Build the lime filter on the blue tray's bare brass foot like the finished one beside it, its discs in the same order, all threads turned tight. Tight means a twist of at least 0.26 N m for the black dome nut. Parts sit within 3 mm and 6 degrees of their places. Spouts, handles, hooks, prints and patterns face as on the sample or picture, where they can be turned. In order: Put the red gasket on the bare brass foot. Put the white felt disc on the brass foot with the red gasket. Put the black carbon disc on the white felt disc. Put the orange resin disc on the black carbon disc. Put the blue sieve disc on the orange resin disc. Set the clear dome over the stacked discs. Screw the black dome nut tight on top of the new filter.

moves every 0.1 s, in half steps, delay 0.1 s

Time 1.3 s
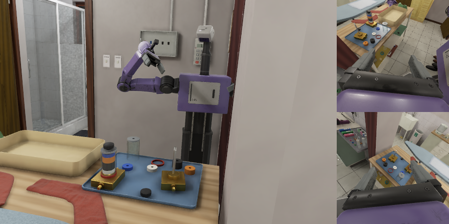C514 R485522583533543416426457449094e428558674 L589547583416549478480509598094e694542650

hold
B504500500
B513500499
B527500499
B540500498
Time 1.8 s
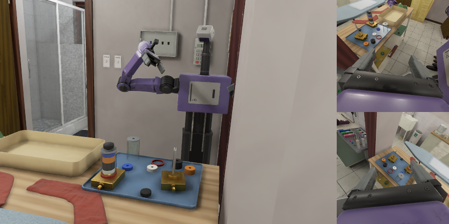C514 R485521579533542416426456449094e428558668 L589546579416549478480509597094e694542645

B550500498
B558500498
B563500497
B564500497
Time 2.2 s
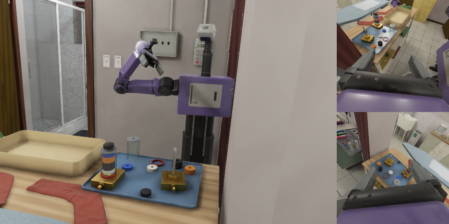C514 R483522554533543416426457449094e427558645 L587547553415549479480509598094e693542620

B562500497
B557500498
B549500498
B539500498
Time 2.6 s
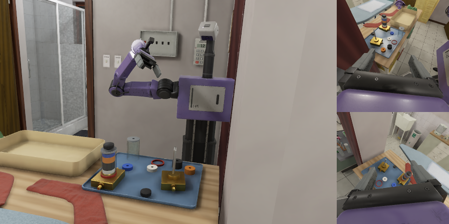C514 R481522529532543416425457449094e426558622 L585547528415549479481508598094e691542595

B527500498
B513500499
hold
hold
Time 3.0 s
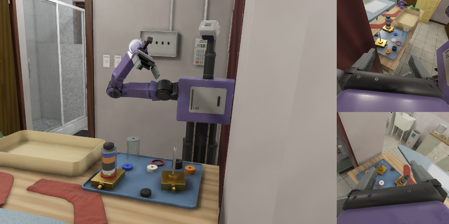C514 R480522522532543416425457450094e425558615 L584547521415549480481508598094e691542587

hold
hold
hold
R505522493507508497500
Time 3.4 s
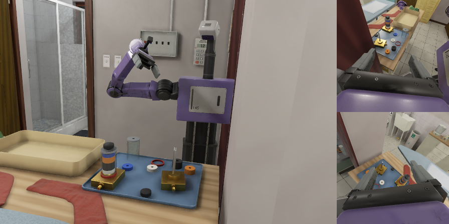C514 R480522523532543415425457450094e425558615 L584547521415549479481509598094e691542587

R512542492513516494500
R516566489520524490500
R520580483525528488500
R522590482527530487500
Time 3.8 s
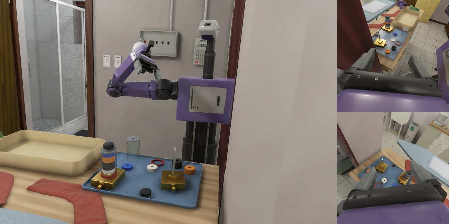C514 R483532521524550417417466456094e425557614 L584547522415549479481509598094e691542587

R522590480527530487500
R521586478527532487500
R519582475527532489500
R521582474527532489500
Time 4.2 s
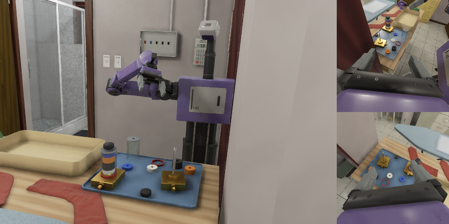C514 R487547517513562423407479468094e425552609 L584547522415549479481509598094e691542587

R523586476529530487500
R524590482529532487500
R524594490527532487500
R525592497527532489500
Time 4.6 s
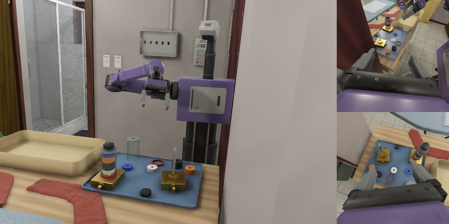C514 R491563513504574433402491484094e426546600 L584547521415549479481509598094e691542587

R525590499525530488500
R521576496522524490500
R517558495518520491500
R509534496511512494500
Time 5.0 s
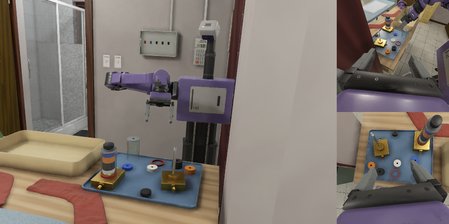C514 R495578512499583444400499500094e428542592 L584547522415549479481509598094e691542587

R504518499
hold
hold
hold
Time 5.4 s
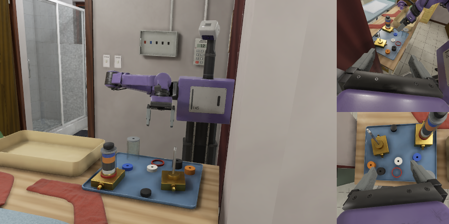C514 R495580512499584446400500502094e428542591 L584547522415549479481509598094e691542587

hold
R500526502502498500485
R499558504
R501592506504496499500
R500610508504494499500
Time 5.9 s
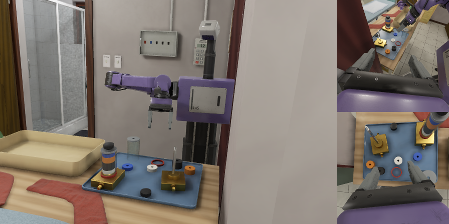C514 R495586513499585447400500502079e428544591 L584547522415549479481509598094e691542587

R500620508506492499500
R500622510506492501500e497536495
R500616510506492501500
R500604510504494501500
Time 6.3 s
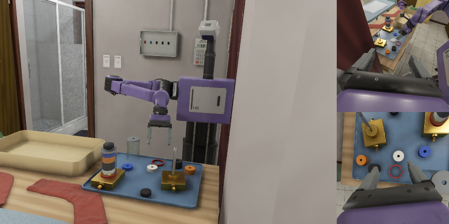C514 R495607514501587450400500497079e427550590 L584547522415549479481509598094e691542587

R501578506504496499500
R499552504502496498500
R500526502
R500510502
